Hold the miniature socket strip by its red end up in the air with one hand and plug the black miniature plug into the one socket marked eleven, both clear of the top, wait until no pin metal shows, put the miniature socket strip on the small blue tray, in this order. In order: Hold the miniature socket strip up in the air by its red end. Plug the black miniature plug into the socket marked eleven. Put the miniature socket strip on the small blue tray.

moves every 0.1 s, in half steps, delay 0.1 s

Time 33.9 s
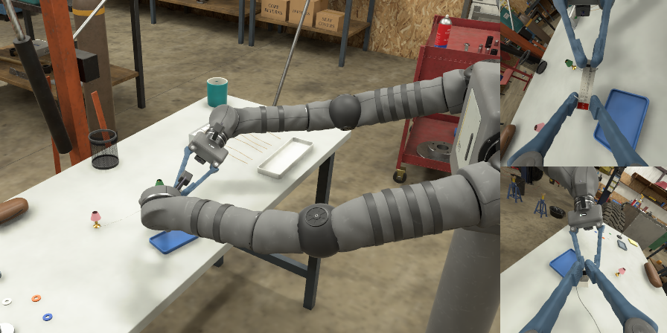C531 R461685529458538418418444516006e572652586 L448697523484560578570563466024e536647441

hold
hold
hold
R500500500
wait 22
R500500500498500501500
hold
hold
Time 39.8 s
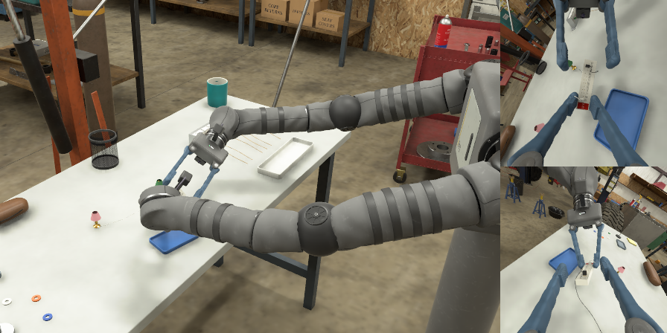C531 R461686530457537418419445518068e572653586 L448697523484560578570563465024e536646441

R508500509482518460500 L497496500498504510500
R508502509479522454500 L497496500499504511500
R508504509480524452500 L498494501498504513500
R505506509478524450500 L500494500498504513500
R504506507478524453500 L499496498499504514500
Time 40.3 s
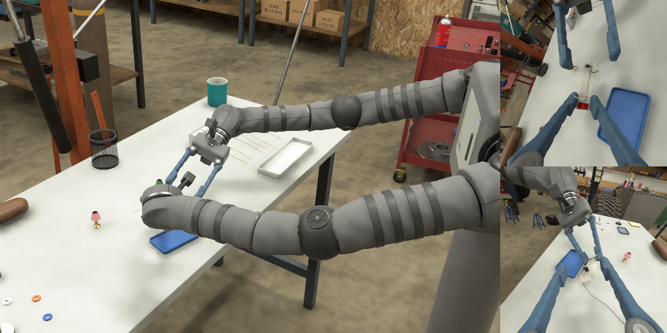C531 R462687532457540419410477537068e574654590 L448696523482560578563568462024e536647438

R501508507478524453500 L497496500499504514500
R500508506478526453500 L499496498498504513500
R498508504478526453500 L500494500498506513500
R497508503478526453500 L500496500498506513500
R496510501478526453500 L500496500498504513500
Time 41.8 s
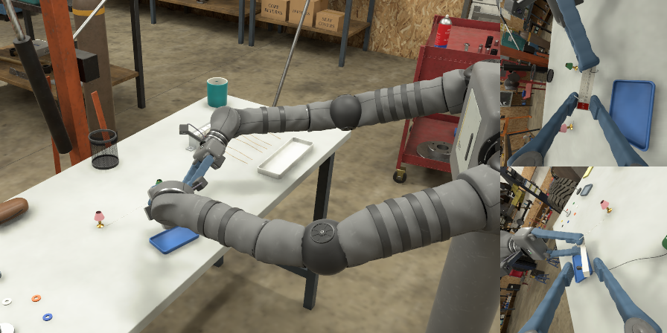C531 R461691532456547423456563564042e572653587 L447694523474559576543578454024e537649432

hold
hold
R500500500500500500475
hold
hold
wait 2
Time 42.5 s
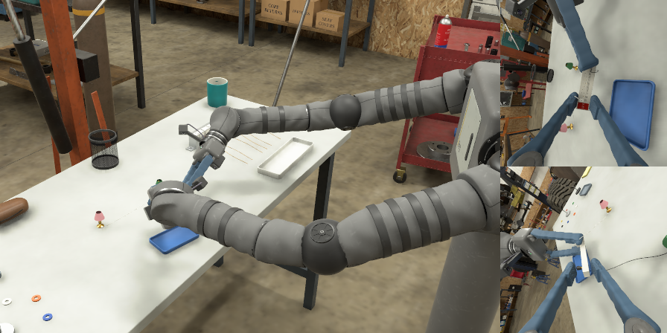C531 R461691532457547423456564564020e572653587 L447694522474559576543578454024e537649432

hold
L500500500500500503500
hold
hold
R500500500
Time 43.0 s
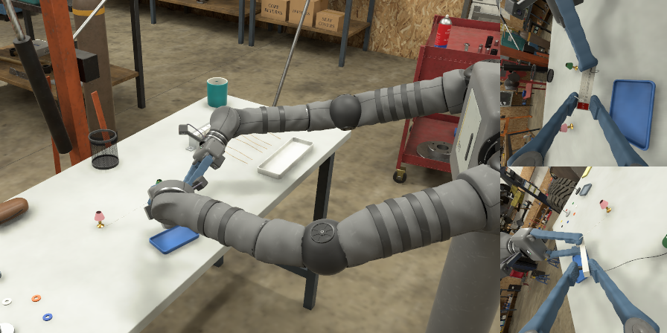C531 R461691532456547423456563564020e572653587 L447694522473559576542578454024e537649432

hold
hold
R500500500500500500522
hold
hold
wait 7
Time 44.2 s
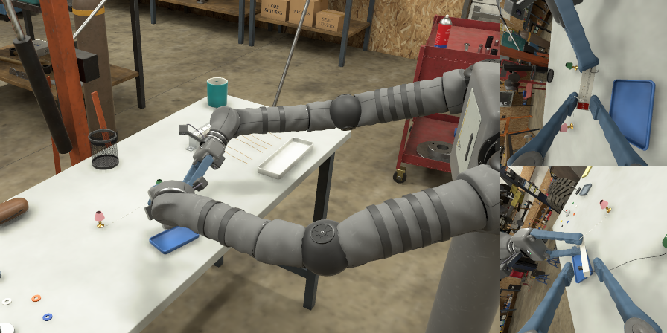C531 R461691532456547423456563564042e572653587 L447694522473559576542578454024e537649431

R503498503
R505494509
R510490518
R514486525
R518484527 L502500496496500498500
R518484527 L502502490486498496500
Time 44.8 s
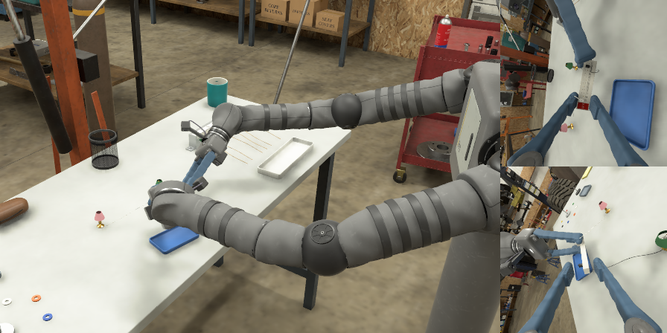C531 R462689535456547423456563564042e574654591 L447694522473559576542578454024e537649431

R522482529 L506504482474498494500
R529476533 L510506475462496490500
R537472540 L512506468453492488500
R541468541 L513504463449490486500
R542468540 L513504460446488486500
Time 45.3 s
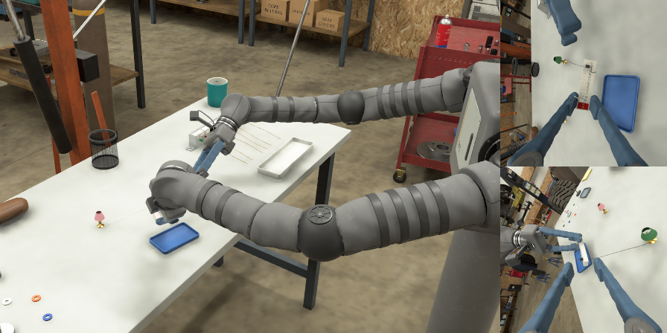C531 R468685542456547424456563564042e579655601 L449695518475576560548563439024e535641432

R542468540 L513504460447488485500
R540472537 L512504461447486485500
R534474534 L512504461449484483500
R526480525 L511504467451484486500
R520486517 L509502471458484488500
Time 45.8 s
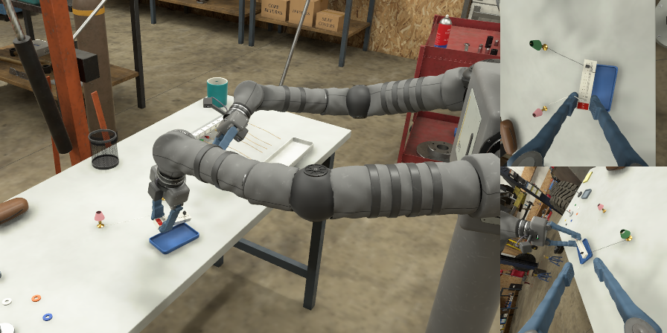C531 R477678550456547424456563564042e587656613 L452696509481595525560531427024e532628443

R512492511 L509502479469488492500
L507502484479492494500
R501498502 L504500489489494496500
hold
hold
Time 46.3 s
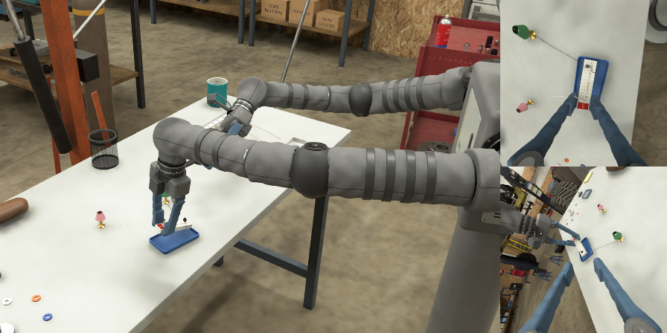C531 R479677552456547423456563564042e589655616 L453696505485599505567514427024e532623455

hold
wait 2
L502508499500500500506
L503516500
L503518500
L501518502497500500500
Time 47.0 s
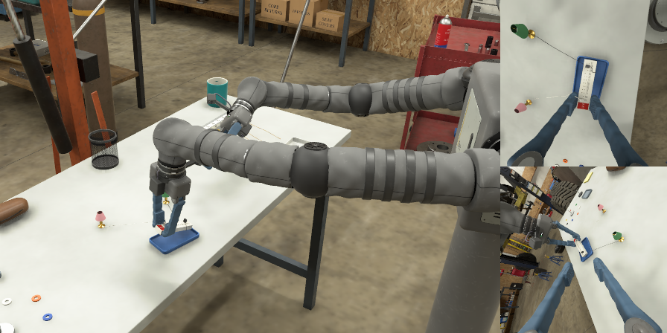C531 R479677552457547423456563564042e589655616 L453697505485599505568514428024e532624456

L498516501
L497520500
L496520498497500503500
L496524498495500504500
L497522500493500504500
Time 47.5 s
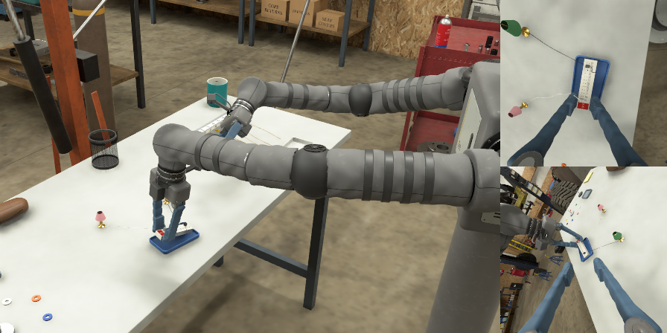C531 R479677552457547423456563564042e589655616 L453701505485599504568513428024e533626458

L496522501493498504500
L496518501493498504500
L496516501494500505500
L494510502495500507500
L491506508495500510500
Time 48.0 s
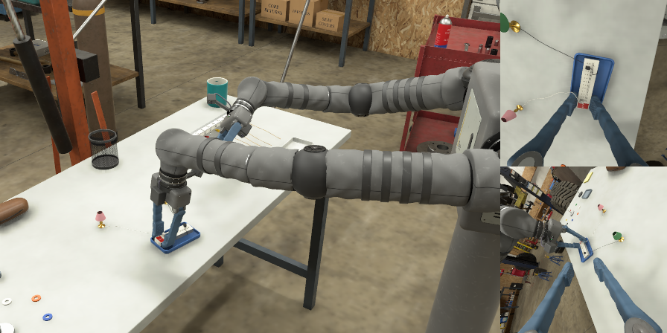C531 R479677552456547423456563564042e589655616 L452705505483599499568511427024e533628462

L485502513496498511500
L482500518496498514500
L479500521497498515500
L480502520497498515500
L484502519499500511500
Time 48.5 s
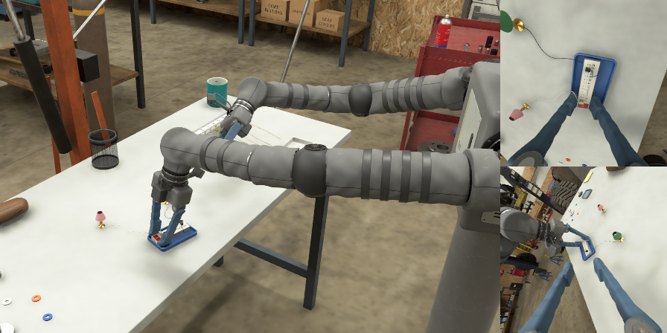C531 R479677552456547423456563564042e589655616 L450706508475597496567514428024e534629464

L488502513499500508500
hold
L495504504
hold
R500500500
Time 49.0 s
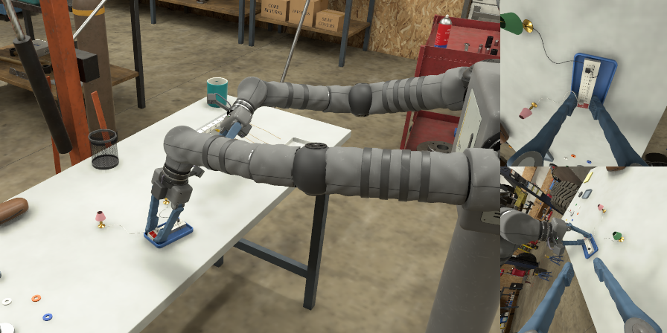C531 R479677552456547423456563564042e589655616 L447705510470595496567518428024e535629466

hold
hold
L500504500500498500510
L500504500500498500506
hold
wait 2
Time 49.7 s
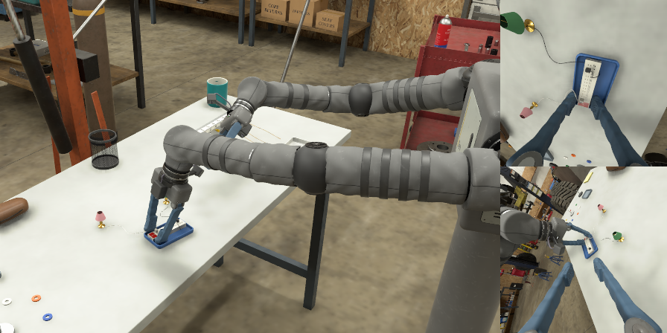C531 R479677552456547423456563564042e589655616 L447705510470595495567518428032e535629467

hold
L500504500
L500502500
L499498498501500502500
L497492497
L495488494503500503500
L491484492504500505500
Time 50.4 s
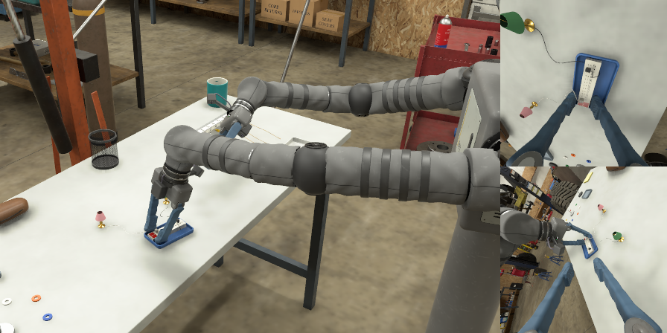C531 R479677552457547423456563564042e589655616 L447705510470595496567518428030e534629466

L484486487510500505500
L479486481515502505500
L475484474521502506500
L474480467528502508500
L479472460536502508520e494510376
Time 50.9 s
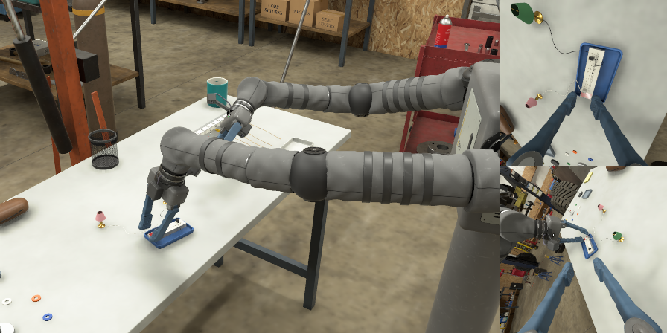C531 R479677552456547423456563564042e589655616 L444702507466594503566526429030e533627457

L491462452542504509500e503516350
L507454447543506510500
L523448444543506513500
L532450449539506514500
L535460457530506511500
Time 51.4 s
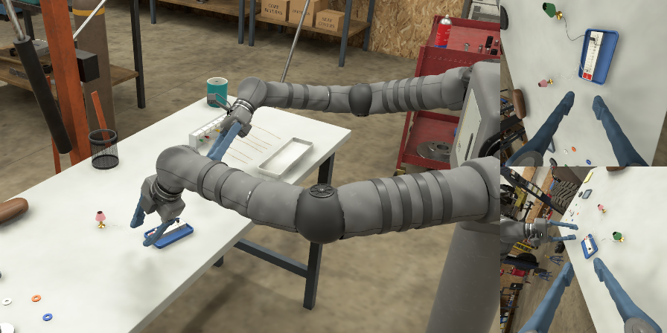C531 R479677552456547423456563564042e589655616 L443694497460587530561550438050e534630426

L528472471519504507500
L515488484511502504500
L506496495
hold
hold
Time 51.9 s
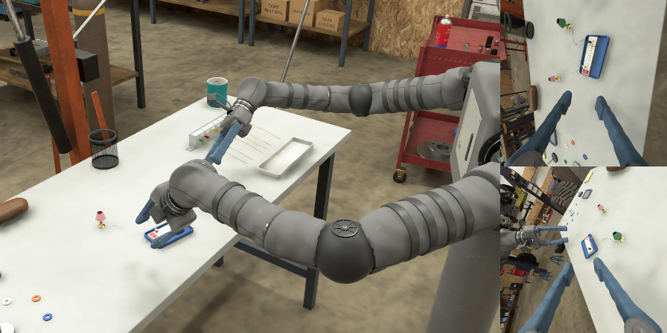C531 R479677552456547423456563564042e589655616 L448688491455579543556562445050e540632408

hold
hold
hold
hold
hold
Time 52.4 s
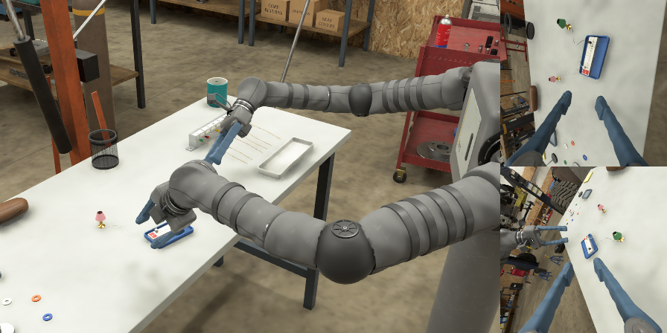C531 R479677552457547423456563564042e589655616 L448688491455579543556562445050e540632408

hold
hold
hold
hold
hold
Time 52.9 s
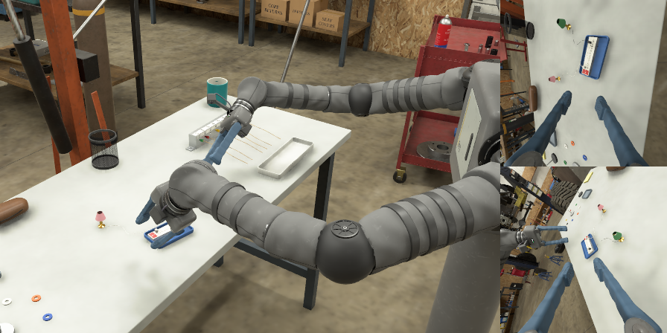C531 R479677552457547423456563564042e589655616 L448688491455579543557562445050e540632408

hold
hold
hold
hold
hold
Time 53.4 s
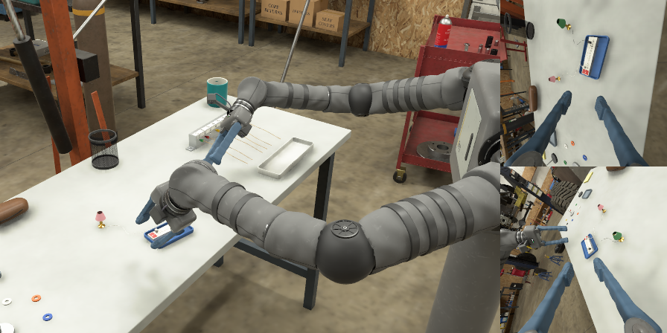C531 R479677552457547423456563564042e589655616 L448688491455579543557562445050e540632409

done
